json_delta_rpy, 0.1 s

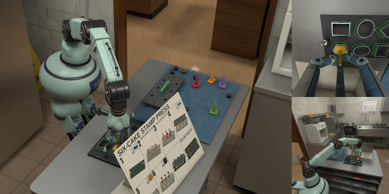R 415 -525 88, -2 0 -100, 62 79 -1, 6, tips 0 -12 146, 10 6 146, -8 5 146. Base. Camera 859 -1611 1211, -23 76 -61, 95 30 2

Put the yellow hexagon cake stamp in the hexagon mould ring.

{"arm": {"position": {"x": 0.0, "y": 0.0, "z": -2.3}, "grip": 0.00}}
